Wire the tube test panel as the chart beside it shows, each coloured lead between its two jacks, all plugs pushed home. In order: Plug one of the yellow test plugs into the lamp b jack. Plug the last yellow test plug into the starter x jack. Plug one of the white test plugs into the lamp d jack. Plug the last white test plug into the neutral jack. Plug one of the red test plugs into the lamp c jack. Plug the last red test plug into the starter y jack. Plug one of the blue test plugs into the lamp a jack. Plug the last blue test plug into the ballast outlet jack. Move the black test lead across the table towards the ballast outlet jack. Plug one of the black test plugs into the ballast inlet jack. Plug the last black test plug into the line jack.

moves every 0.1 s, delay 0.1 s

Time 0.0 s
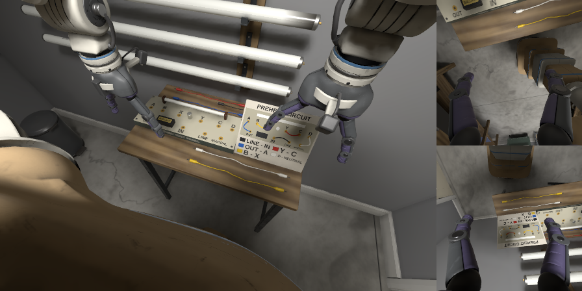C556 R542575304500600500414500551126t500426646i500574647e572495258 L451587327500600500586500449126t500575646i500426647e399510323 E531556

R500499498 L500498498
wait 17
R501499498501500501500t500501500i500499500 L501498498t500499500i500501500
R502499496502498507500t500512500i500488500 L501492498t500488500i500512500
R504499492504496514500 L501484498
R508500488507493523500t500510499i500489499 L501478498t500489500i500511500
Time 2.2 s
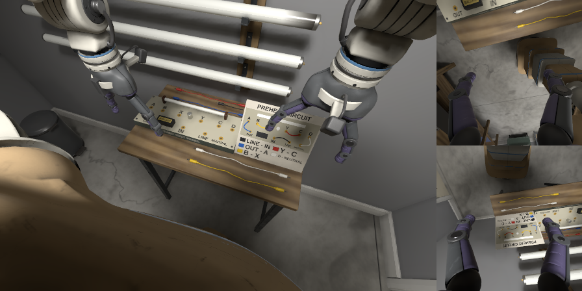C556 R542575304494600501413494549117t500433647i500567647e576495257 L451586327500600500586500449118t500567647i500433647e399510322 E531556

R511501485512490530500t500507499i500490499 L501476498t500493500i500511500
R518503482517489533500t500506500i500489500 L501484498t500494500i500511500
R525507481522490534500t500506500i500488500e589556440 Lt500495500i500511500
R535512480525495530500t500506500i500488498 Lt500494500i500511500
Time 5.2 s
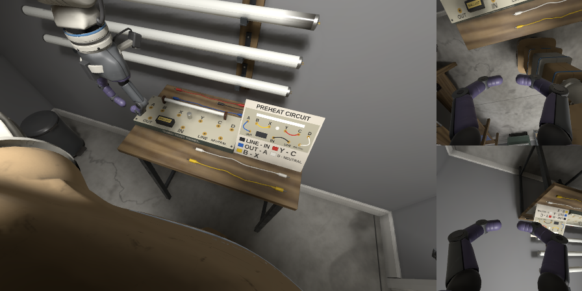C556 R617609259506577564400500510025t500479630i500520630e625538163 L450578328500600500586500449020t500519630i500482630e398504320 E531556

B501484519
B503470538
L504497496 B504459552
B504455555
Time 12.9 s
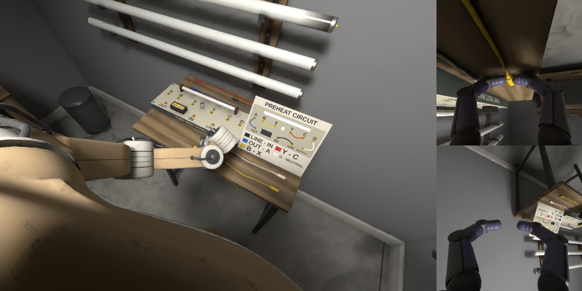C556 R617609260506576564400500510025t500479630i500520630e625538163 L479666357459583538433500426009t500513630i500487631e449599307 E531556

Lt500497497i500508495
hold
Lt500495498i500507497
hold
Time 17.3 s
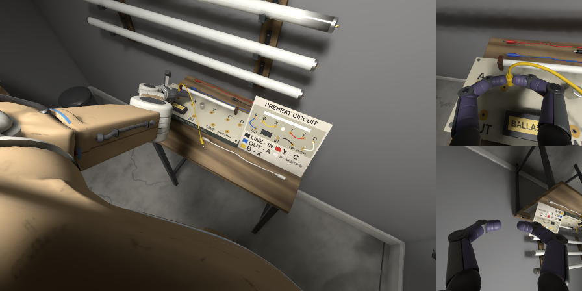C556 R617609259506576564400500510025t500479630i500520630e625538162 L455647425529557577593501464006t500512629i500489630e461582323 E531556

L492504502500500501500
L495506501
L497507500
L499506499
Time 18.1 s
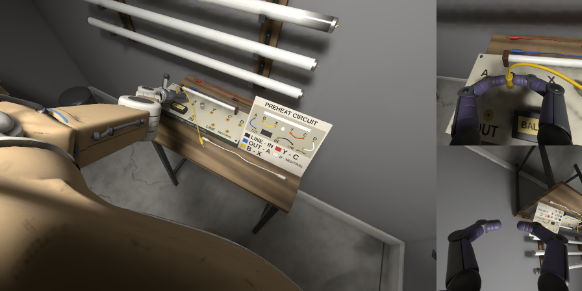C556 R617609259506576564400500510025t500479630i500520630e625538163 L453651426529557577593502464007t500512629i500489630e453583325 E531556

Lt500488492i500519488
Lt500486491i500521486
Lt500486490i500522485
Lt500484489i500524484
L499502498
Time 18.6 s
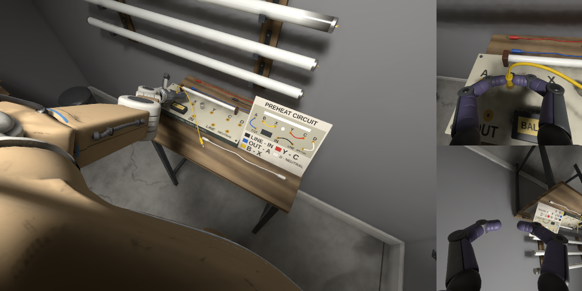C556 R617609259506576564400500510025t500479630i500520630e625538163 L453651426529557577593502464006t500512629i500489630e453583325 E531556

L499503498
hold
hold
hold
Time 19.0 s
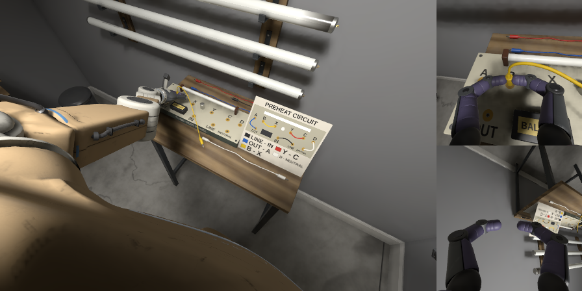C556 R617609259506576564400500510025t500479630i500520630e625538163 L453652426529557577593502464006t500512629i500489630e453583325 E531556

hold
L499503498501500500500
L499505498
L499507497
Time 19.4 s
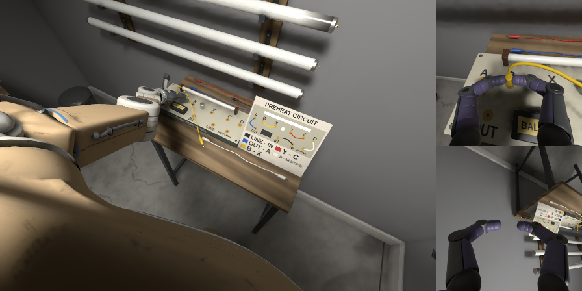C556 R617609259506576564400500510025t500479630i500520630e625538163 L453652426528557577593502464006t500512629i500489630e452583325 E531556

L499508497
L499508498
L499508498
hold
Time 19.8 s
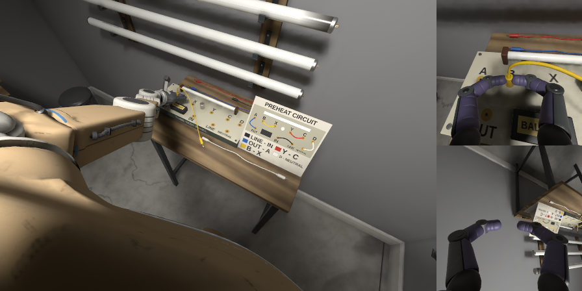C556 R617609260506576564400500510025t500479630i500520630e625538163 L453653426528556578593503464006t500512629i500489630e450584325 E531556

hold
hold
hold
L499505498
Lt500488493i500519488
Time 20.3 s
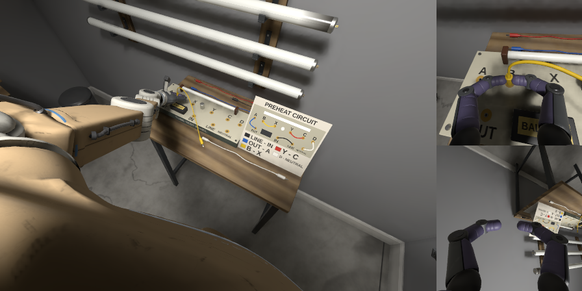C556 R617609260506576564400500510025t500479630i500520630e625538163 L453654426528556578593503464006t500512629i500489630e449584326 E531556

L499503498500500500500t500496498i500507497
L499500499t500501500i500499500
L499499499t500503500i500497500
Lt500505500i500495500
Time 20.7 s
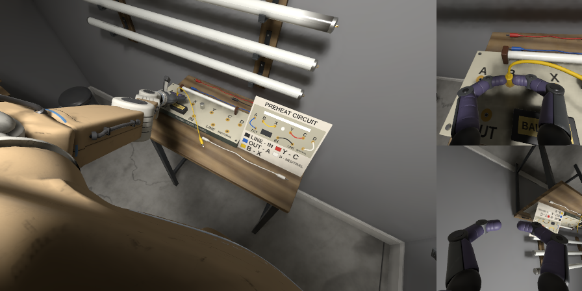C556 R617609260506577564400500510025t500479630i500520630e625538163 L453654426528556578593503464008t500513629i500488630e449584325 E531556

Lt500508501i500492501
Lt500505501
Li500497500
hold
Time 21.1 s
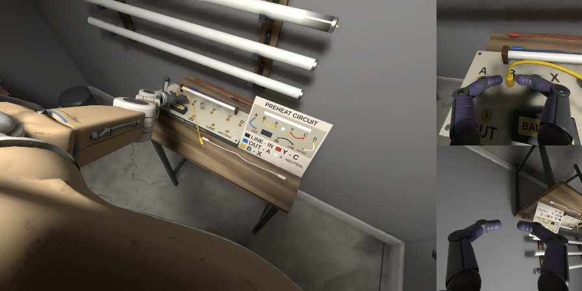C556 R617609259506576564400500510025t500479630i500520630e625538162 L453654425528556578593503464022t500520630i500481631e450584325 E531556

hold
hold
L500498499
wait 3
L500498497t500499500i500501500
L500496495
L498491488
L493485480
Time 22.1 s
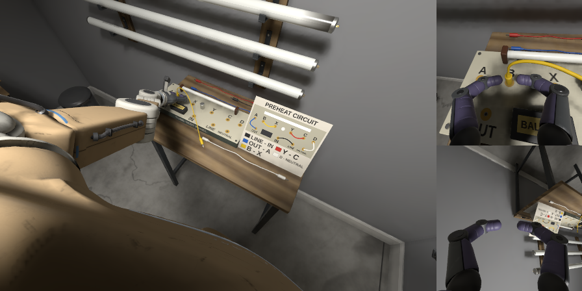C556 R617609259506577564400500510025t500479630i500520630e625538162 L453653425528556578593503464021t500519630i500482630e453584324 E531556

L491480474e537500487
L490480473e532497489
L493486482e519498493
L497494493e505499497
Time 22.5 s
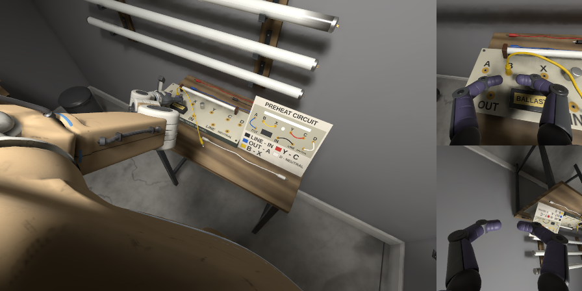C556 R617609259506577564400500510025t500479630i500520630e625538162 L450646416528556578593503464020t500519630i500482630e466584319 E531556

hold
hold
hold
hold
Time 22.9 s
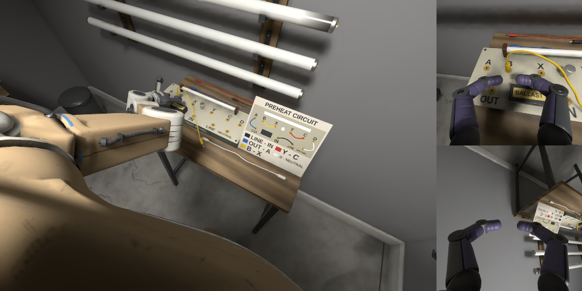C556 R617609259506577564400500510025t500479630i500520630e625538162 L449645414528556578593503464020t500519630i500482630e468584318 E531556

hold
L499496501501501501500
L499490505502503502500
L500484508503506503500
L501478511504508505500
L503473513505510507500e492501504
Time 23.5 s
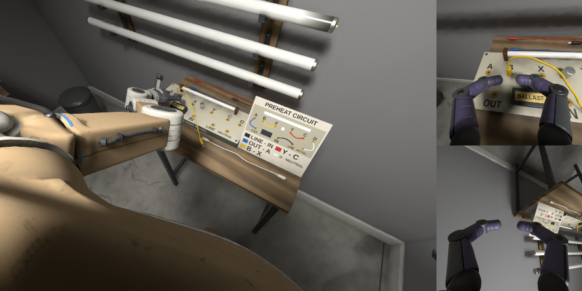C556 R617609259506576564400500510025t500479630i500520630e625538162 L450642416530555578592506460020t500519630i500482630e467584319 E531556

L505468514506513508500e490501504
L507465513506516510500e489500506
L510462512506518512500e488498508
L513462510506520515500e487497508
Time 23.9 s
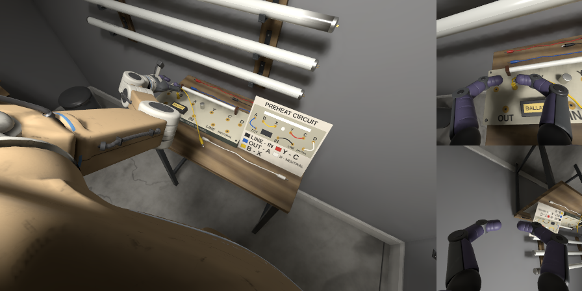C556 R617609259506577564400500510025t500479630i500520630e625538162 L452630421537554576582520446020t500519630i500482630e464583321 E531556

L515463506505522518500e485497508
L517467502504523520500e484497508
L517473496502524523500e484496509
L516478491500526526500e483495509
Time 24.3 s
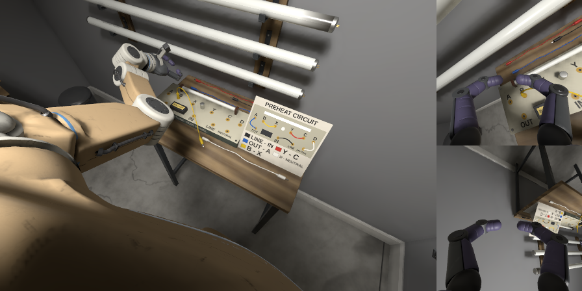C556 R617609259506577564400500510025t500479630i500520630e625538162 L459616424544559567555541427020t500519630i500482630e459583323 E531556

L513485486498526529500e482494509
L508492482496525533500e482494509
L501497480495523536500e482494508
L493499480496522539500e482495508
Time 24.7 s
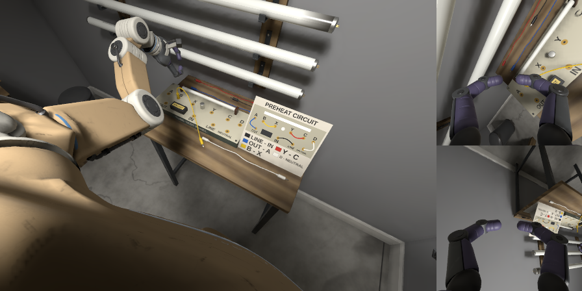C556 R617609259506576564400500510025t500479630i500520630e625538162 L464610419536578551507552415020t500519630i500482630e452581326 E531556

L489497484498519539500e482494507
L489492490502515537500e483494506
L494486496507513533500
L503484499511513529500
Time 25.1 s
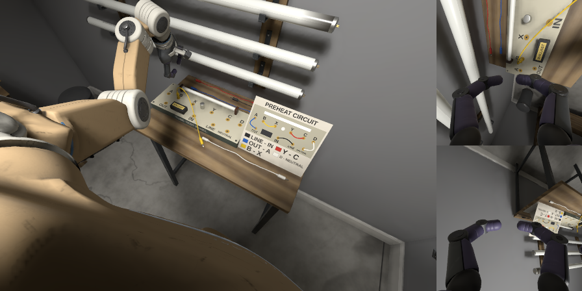C556 R617609259506576564400500510025t500479630i500520630e625538162 L460609413501590544458540419020t500519630i500482630e445580328 E531556

L516484500514514525500
L528488498515517520500
L540494493515521516500
L551502485514526511500
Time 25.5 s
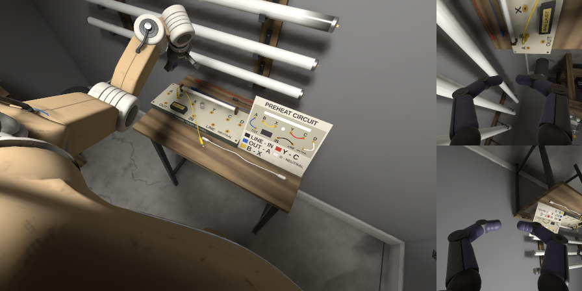C556 R617609259506577564400500510025t500479630i500520630e625538162 L465603413480576561430532437020t500519630i500482630e439579329 E531556

L560511474512530507500
L565521461508533503500e483498499
L565530447503535500500e484498499
L558539434497536499500e484499498
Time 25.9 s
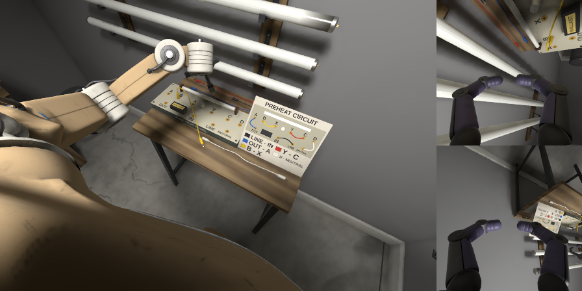C556 R617609259506576564400500510025t500479630i500520630e625538162 L490607404499562578408530475020t500519630i500482630e432579329 E531556

L549546422493536499500e484499497
L535547417490536502500e484497498
L520547417489539507500e484495500
L505546421491543513500e484492502
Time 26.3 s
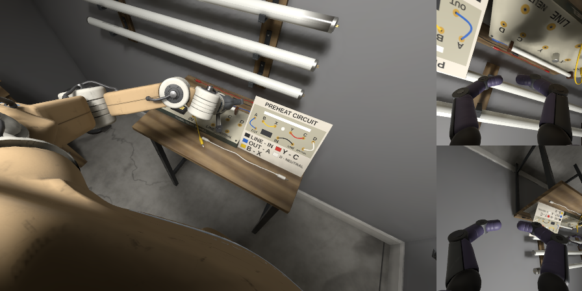C556 R617609259506576564400500510025t500479630i500520630e625538162 L511625374534567565406529520020t500519630i500482630e425578328 E531556

L491541431495545517500e485488503
L483532449499543517500e487486504
L480523465501538515500e490487505
L481516478501532512500e493489505
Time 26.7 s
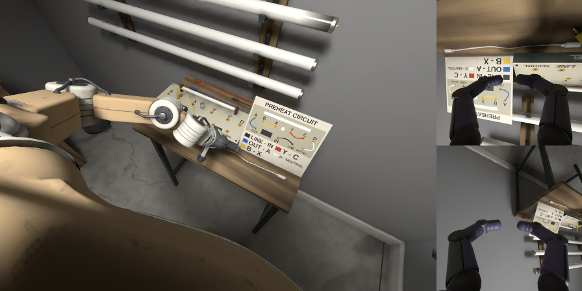C556 R617609259506576564400500510025t500479630i500520630e625538163 L510643346548581535428513568020t500519630i500482630e419574329 E531556

L483511485501526509500e495490504
L485508488502521507500e496492503
L487506492502516505500
L491504494501511504500
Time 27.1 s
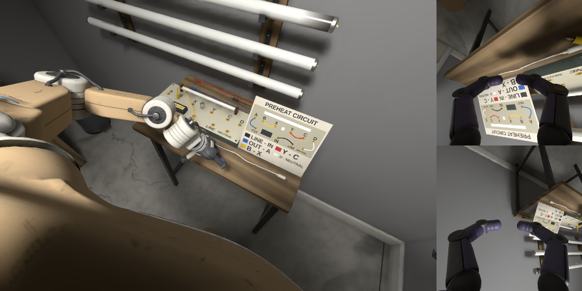C556 R617609259506577564400500510025t500479630i500520630e625538163 L502648338546587519458502591020t500519630i500482630e416570330 E531556

L494502496500507503500
hold
hold
hold
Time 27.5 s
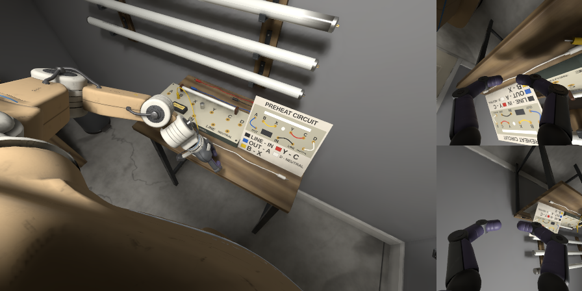C556 R617608259506577564400500510025t500479630i500520630e625538163 L500650336544588515469500595020t500519630i500482630e416569330 E531556

hold
hold
hold
L499499500
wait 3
B504505500
B511517500
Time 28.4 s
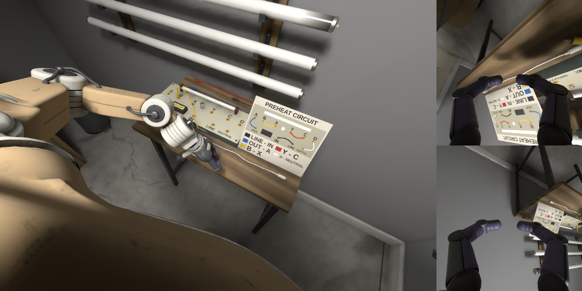C556 R617608259506576564400500510025t500479630i500520630e625538163 L500650336544588515468500595020t500519630i500482630e416569330 E531556

B519530500
B526540500
L498500502 B530547501
B530548501
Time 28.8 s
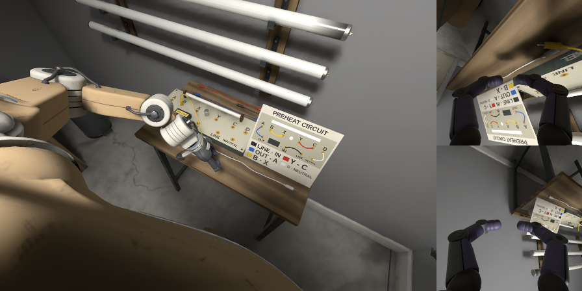C556 R616608260506576564400500510025t500479630i500520630e626538162 L499650337544588515468500595020t500519630i500482630e416569329 E531556

B527542500
B521532500
B512518500
hold
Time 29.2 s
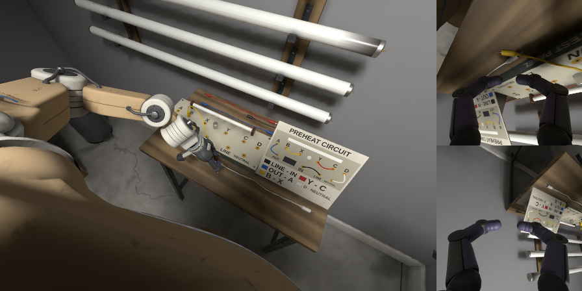C556 R617608259507577564400500510025t500479630i500520630e626538160 L500650335545588514469500595020t500519630i500482630e417569328 E531556

hold
hold
hold
hold
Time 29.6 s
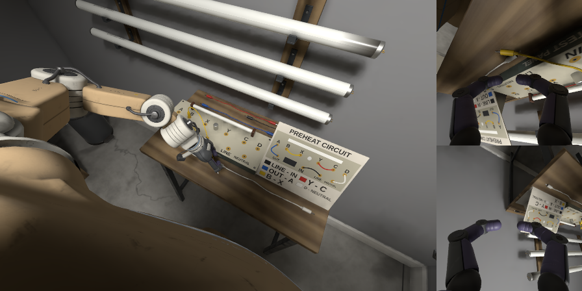C556 R617609259506576564400500510025t500479630i500520630e624538163 L500650336544588515468500595020t500519630i500482630e415569331 E531556

hold
hold
L499499499500499500500t500499500i500501500
L500501501499495501500t500495500i500505500
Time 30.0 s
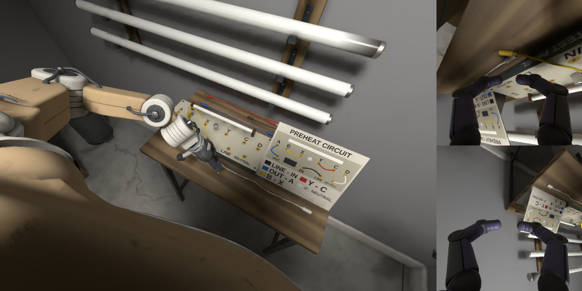C556 R617608259506577564400500510025t500479630i500520630e625538162 L500650336544588515468500595020t500519630i500482630e416569330 E531556

L502503503498489502500
L503505504498485503500t500496500i500505500
L502506504498483503500t500497500i500504500
L502506504498482503500t500501499i500502499
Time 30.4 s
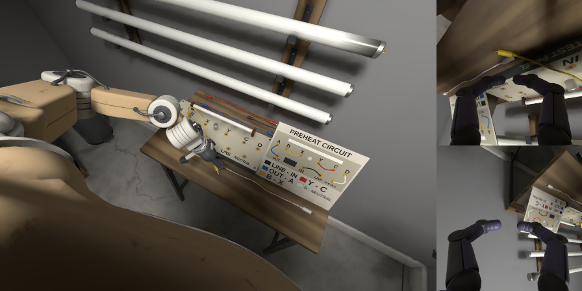C556 R617609259506577564400500510025t500479630i500520630e625538163 L501652338539590519454501589010t500514630i500487630e419571331 E531556

L503505504498482503500t500495497i500510495
L503505505498483504500t500499499i500504498
L503506505497483504500t500494497i500509495
L503506505497482504500t500501502i500496503
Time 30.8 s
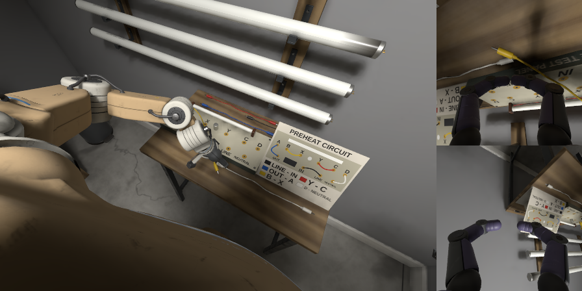C556 R617608259506577564400500510025t500479630i500520630e625538163 L502655340529592524433502575001t500511628i500493628e427574331 E531556

L503505505498482503500t500501502
L502505504498483503500
L502507504498485503500
L501512503499490502500
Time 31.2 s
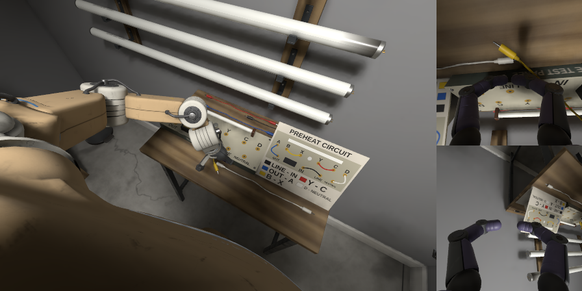C556 R617609259506577564400500510025t500479630i500520630e625538162 L503658342519595526417501556005t500511630i500490630e435577331 E531556

L500517501
L498517500
L498512499
L496505495
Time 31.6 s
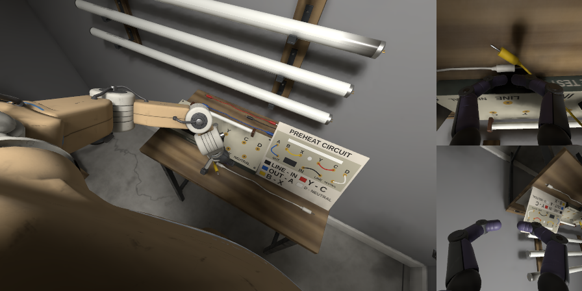C556 R617609259506577564400500510025t500479630i500520630e625538162 L503664343516595527414500551005t500511630i500490630e439580329 E531556

L494501490
L492499487
L491499486
L491499486
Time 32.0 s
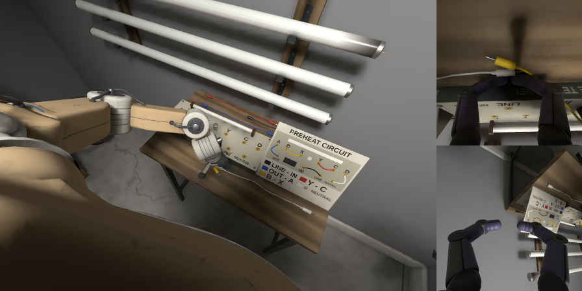C556 R617609259506576564400500510025t500479630i500520630e625538162 L501665339516595527414500551005t500511630i500490630e437581328 E531556

L491499487
L491500487e496500500
L491500487
L491499487
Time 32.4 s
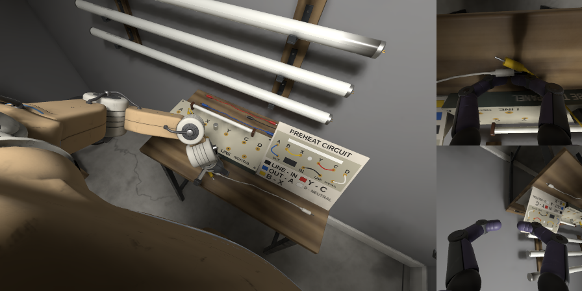C556 R617608259506577564400500510025t500479630i500520630e625538163 L498665333516595527414500551005t500511630i500490630e434582327 E531556

L491499487
L492499487
L493498489t500506500i500494500
L495491494t500508500i500491500
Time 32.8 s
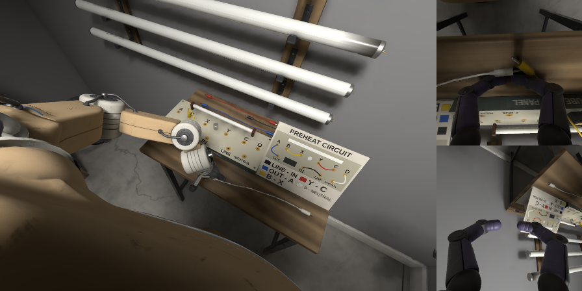C556 R617608259506576564400500510025t500479630i500520630e625538163 L495665328516595527414500551005t500512630i500489630e432582326 E531556

L499483500500502500500
L500484502500509499500i500496500
L498491501500517497500
L496495499499524495500
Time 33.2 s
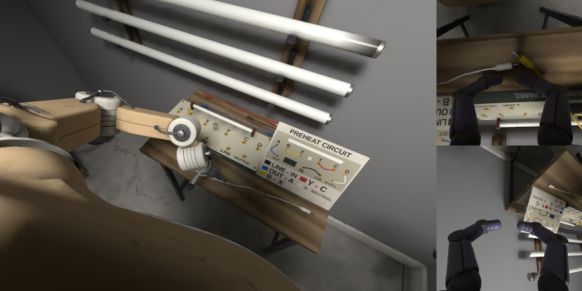C556 R617608259506576564400500510025t500479630i500520630e624538163 L495660328519595526418501558021t500519630i500481631e431581327 E531556

L496496498499527494500
L497496499499529494500
L497496499500530493500
L497495500500529493500
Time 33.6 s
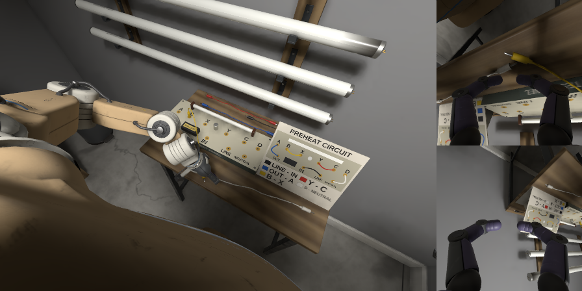C556 R617608259506576564400500510025t500479630i500520630e625538163 L494659327533593515446506584021t500519630i500481631e419576328 E531556

L496496499500530493500
L497496499499530494500
L497496499499529494500
L497496500499528494500
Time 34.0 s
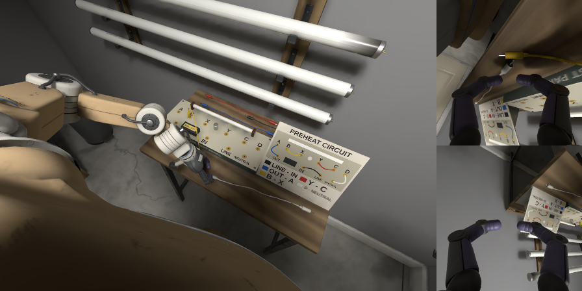C556 R617608259506576564400500510025t500479630i500520630e625538163 L494657326544590498486510598021t500519630i500481631e412571328 E531556

L497496500500528494500
L498496499500529494500
L498496499500530494500
L498496499499529494500e518493511
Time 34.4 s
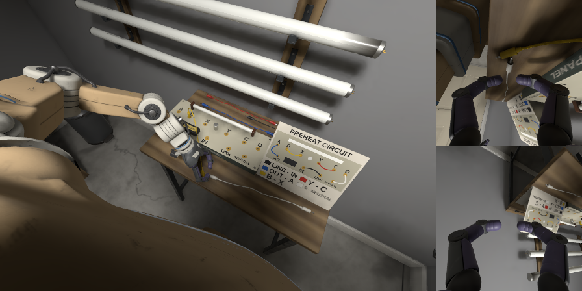C556 R617608259506577564400500510025t500479630i500520630e625538163 L493656326547586479527509596021t500519630i500481631e413568330 E531556

L498496499499529494500
L498496499500529494500
L499496499500529495500
L499496499500529495500
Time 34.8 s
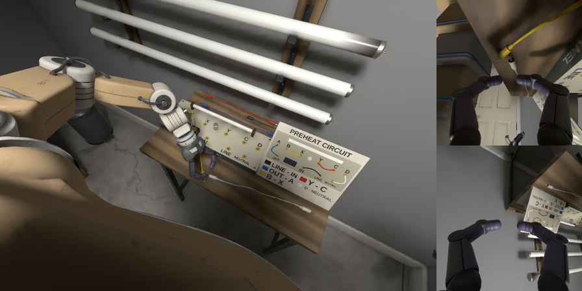C556 R617608259506577564400500510025t500479630i500520630e625538162 L492655325542582460563506577021t500519630i500481631e420565334 E531556

L499496499500528495500
L499496499500524496500
L499496499500517497500
L499497499500510498500
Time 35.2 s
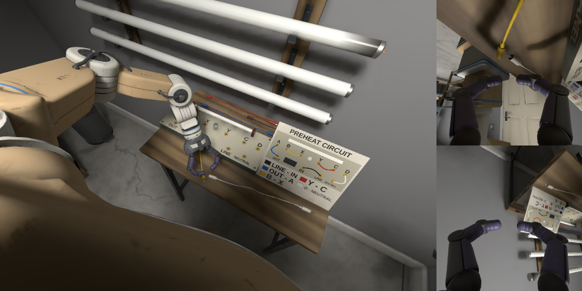C556 R617608259506577564400500510025t500479630i500520630e625538162 L492654324530579447587501550021t500519630i500481631e433563337 E531556

hold
hold
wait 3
L499500499
L498500499
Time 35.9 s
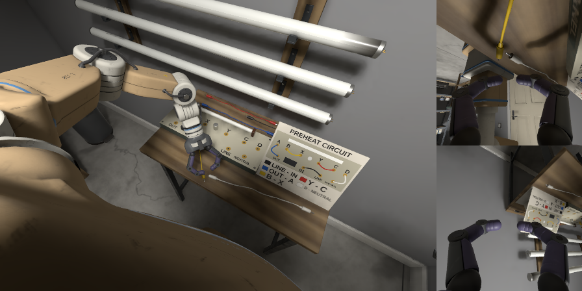C556 R617608259506577564400500510025t500479630i500520630e625538162 L491654324528579445590500544021t500519630i500481631e436562338 E531556

hold
hold
hold
L497502501501495501500t500504500i500496500
L493506502503489502500
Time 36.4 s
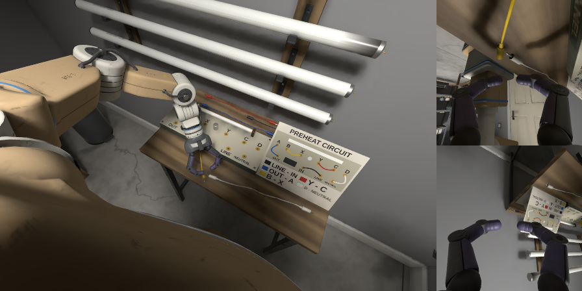C556 R617608259506577564400500510025t500479630i500520630e625538162 L491654324528579445590500544021t500519630i500481631e436563338 E531556

L489509503504485503500
L488510504505482503500
L490511504505484503500
L493511503504487503500
